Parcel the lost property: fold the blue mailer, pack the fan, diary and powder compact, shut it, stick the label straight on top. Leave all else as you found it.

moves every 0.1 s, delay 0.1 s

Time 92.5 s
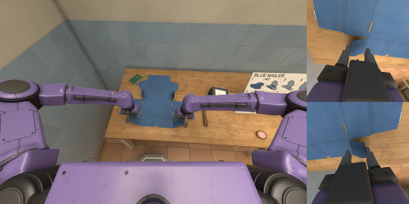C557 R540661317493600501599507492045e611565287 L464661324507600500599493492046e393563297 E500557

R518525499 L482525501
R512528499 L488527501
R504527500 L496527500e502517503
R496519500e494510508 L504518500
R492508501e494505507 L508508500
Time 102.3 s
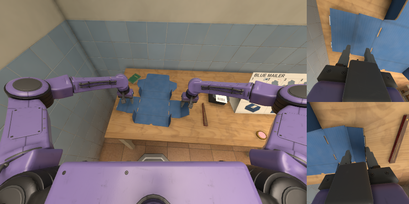C557 R555660344501600500600499491045e606565291 L451660353500600500600500491045e398566300 E500557

R502517498499504494540e490506509 L471506509499501495500e482511489
R501535498499502496512e489517510 L469507509499502495500e481512488
R500539499e491522509 L469507509500502494500
R501530500e492516507 L470507509500502494500
R500520500e495509505 L470506509499502494500
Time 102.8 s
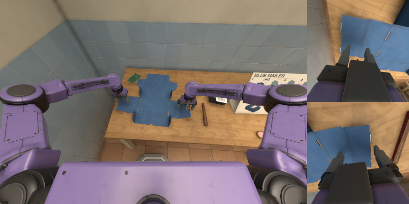C558 R556668343507600498599493488093e603568294 L441662356507600499599493489045e392570296 E500557

R500515499e497506504 L471506508499502495500
R499509499e498504502 L480504506
R500509499e497505501 L490503504
L498501503
hold
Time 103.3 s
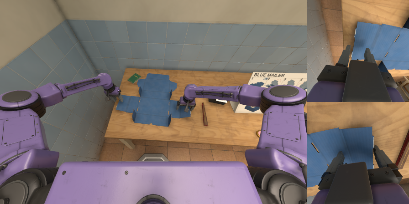C557 R556672344505600500599495488092e602570296 L431663359514599498598486487045e388573294 E500557

hold
hold
hold
L500501502
L500502503
hold
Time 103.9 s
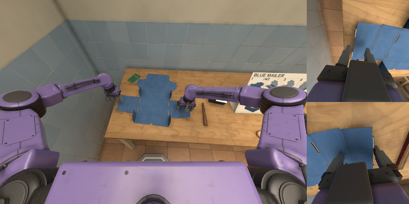C557 R556672344504600500599496488092e602571295 L431664359513599498598487487045e388573294 E500557

hold
hold
L502512502500500497500
L504522502500500496500
L505525501499500496500
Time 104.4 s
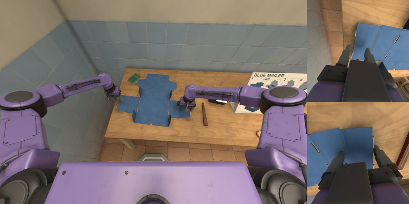C557 R556672344504600500599496488093e602571295 L431666360515599498598485487045e388574294 E500557

L505519501
L506510501500500499500
L508505500
L509502500
L508501500
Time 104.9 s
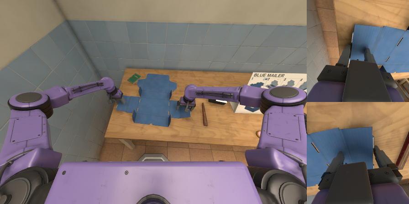C557 R556672344504600500599496488092e602571295 L434672360517598498598482487045e391577296 E500557

L506499501
L506497501
L507494501
L508491501
R500508499 L510489500
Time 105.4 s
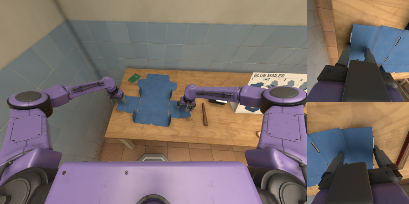C557 R556672344505600500599495487092e603571295 L435670360516599498598483487046e391576296 E500557

L512487500
L513487500500500501500
L515486500500500502500e503493503
L517488500500501504500e506493505
L518489499500501504500e506493504
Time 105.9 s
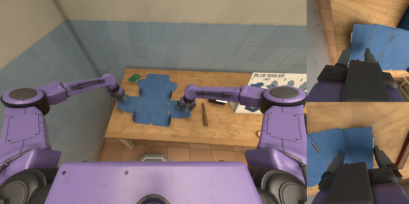C557 R556672344505600500599495487092e603571296 L438664359514599499598486487046e392572297 E500557

L518492499500500505500
L516493499501500506500
R500508499 L514495499501500508500
L513496499501500508500
hold
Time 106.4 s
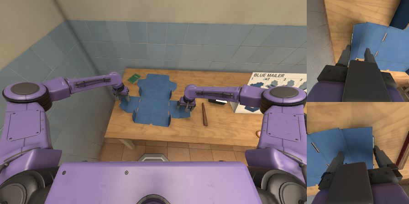C557 R556672344504600500599496488092e603571295 L444660358504600500599496487046e395569299 E500557

hold
hold
hold
L501501501500500500460
L501501501500500500460
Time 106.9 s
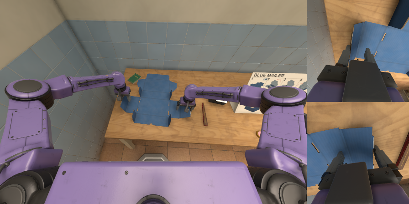C557 R556672344504600500599496488092e603571295 L446659358500600500599500487045e397567301 E500557

L501501501500500500460
L501502501499500500485
hold
hold
R499505499
R499499498
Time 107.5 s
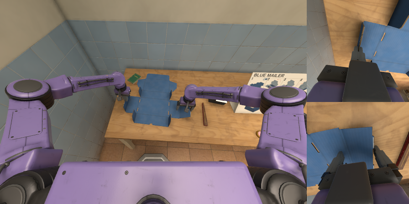C557 R556672344504600500599496488092e602571295 L446659358500600500599500487002e397567301 E500557

R497494498500500500500
R495489499500500505500
R494486500501501510500 L500501501
R493486501501501512500
R491487501501500510500
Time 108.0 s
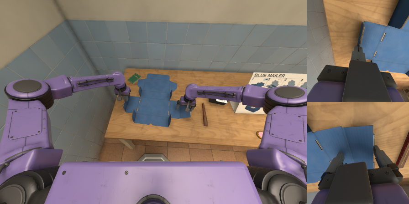C557 R554669343500600500599500487093e605569293 L446659358501600500599499487002e398567300 E500557

R489486502
R487485502500500501500e499497501
R485485502500500497500e494494505
R484487502499500495500
R484490502499500493500
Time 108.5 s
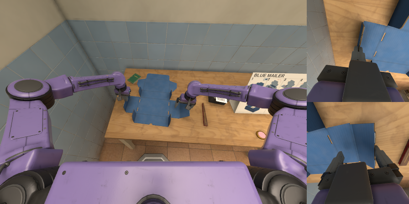C557 R550663343492600501599508487094e606568291 L446660358500600500599500487002e398567300 E500557

R486493502499500494500 L499501499
hold
hold
hold
hold
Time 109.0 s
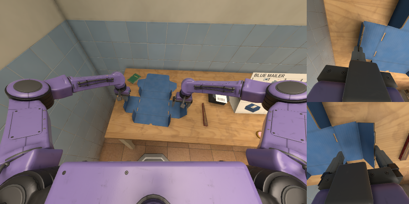C557 R545660344500600500599500487094e601565296 L446660358501600500599499487002e398567300 E500557

hold
R506499500500500500460 L500501501
R511498500500500500460 L499501501
R511498500500500500460
R506500500500500500460
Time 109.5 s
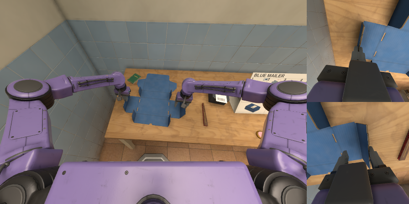C557 R547660344500600500599500487054e602565295 L446660358500600500599500487002e398567300 E500557

R502500500500500500460
R499501500500500500486
R500499500 L499500501
R500498500 L500498501
R499493500 L500493500
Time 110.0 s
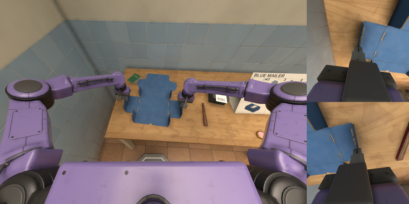C557 R548660344500600500599500487002e603565294 L446660358501600500599499487002e398567300 E500557

R498487501 L502486500
R495478501 L505478499e498492498
R491471501 L509471499
R485467502e496488501 L515468498
R479468502 L521467497
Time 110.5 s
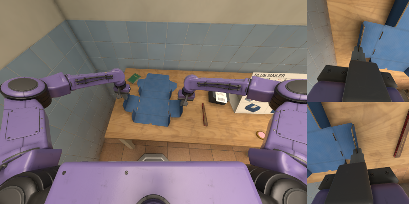C558 R547653344500600500599500487002e603561293 L446653358499600500599501487002e397564299 E500557

R475473503 L526472496
R475478503 L526478497
R482486502 L518487498
R492495501 L508495499
R508506499 L492506501
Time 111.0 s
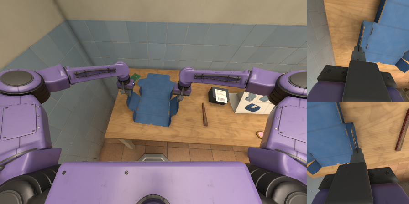C557 R538642345501600499599499486002e598556296 L456642357499600500599501486002e401558301 E500557

R519516498 L481516502
R525524497 L475524503e487516495
R522526497e513514493 L478525502
R514519498e508512496 L486518502
R507510499 L493510501
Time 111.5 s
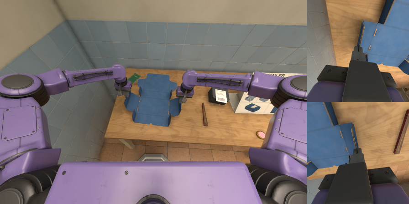C557 R544648345499600500599501487002e602559294 L449648358501600500599499487002e397562299 E500557

hold
hold
hold
R501499500500500499538 L499500499500500501540
L499500499500500501540
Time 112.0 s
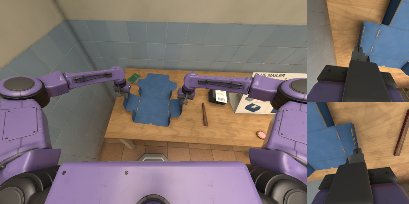C557 R546650344499600500599501487002e603561293 L448651358501600500599499487002e397563299 E500557

L500499499500500501540
L500499500
R502500499 L498499501
R515499498 L485499503
R528496497 L472496505
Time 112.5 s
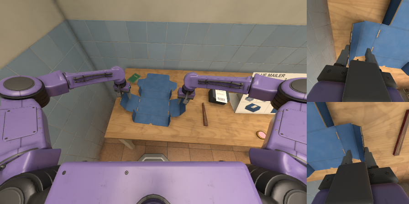C557 R547650344500600500599500487040e603560293 L447650358500600500599500486051e397563299 E500557

R527483497 L473483505
R513471496e513491486 L489470502500503499500
R489473488 L518472498501518499500
R472486478 L542485494501534498500e511501508
R464501468 L558500492503546496500e517510513
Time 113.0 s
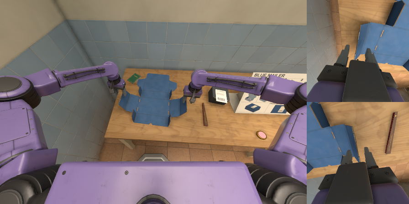C557 R553643343500600500599500486040e609558287 L441643359501600500598499481051e393560296 E500557

R464507464 L564507492505550493500e515518512
R467510461 L565508491506551490500
R468510458 L565508490507551489500
R470511456e491499508 L565507489507551489500e519522512
R471512456e489501510 L565509488507551489500e521525513
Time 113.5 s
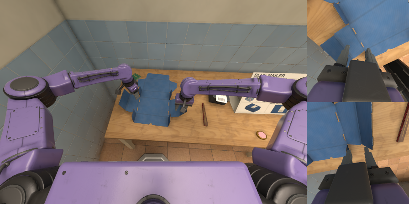C558 R538645327500600500599500487040e605555290 L468644356512599503561495421051e400566301 E500557

R472514458e486503512 L564512489506548488500e525528511
R472516460e482503514 L562518489506544487500e528530509
R475521464e480507516 L557529490504533487500e529535508
R478527469e479512516 L549540492503521487500e528539504
R486537480e482520515 L542550494501510488500e526541500
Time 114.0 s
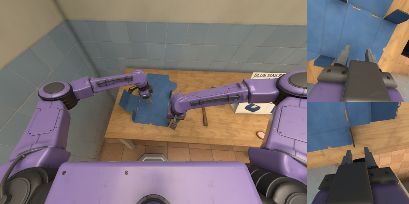C557 R526651309500600500599500487040e598556296 L495651351529596497495498400051e411578306 E500557

R492542491e485525512 L535552495500503489500e523540497
R498533499 L524538497500500492500
hold
hold
hold
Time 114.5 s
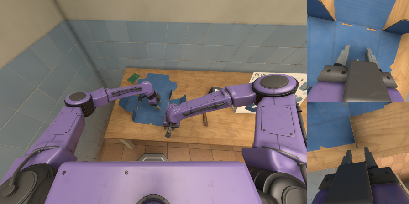C558 R522665304500600500599500486040e592564301 L508668348542591494486500401051e420591305 E500557

hold
R500500500
L500501500
hold
L500500498
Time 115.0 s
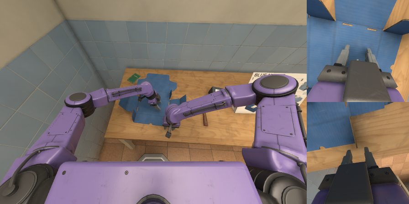C558 R522665305500600500599500487040e592564301 L508668349542591494486500401051e420592306 E500557

hold
hold
hold
R500502501500500500460 L502507499
R499504501 L503514498
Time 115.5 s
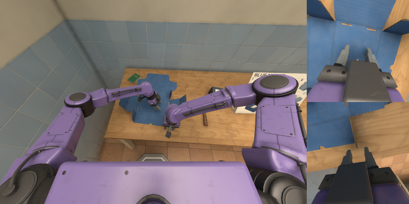C557 R522665305500600500599500487040e592564301 L508668348542591494487500401051e420592306 E500557

R499504501 L503517498
R500502502 L503514499
R500500503 L502511499
R501501505
R502501507
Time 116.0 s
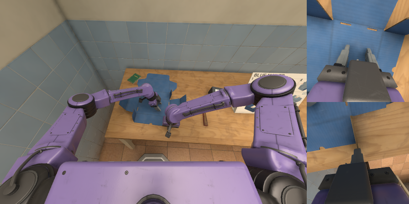C557 R522666306500600500599500487000e592565302 L510671349542590495486500401051e422593307 E500557

R502500509
R502497508
R501494507
R501491507
R501488509
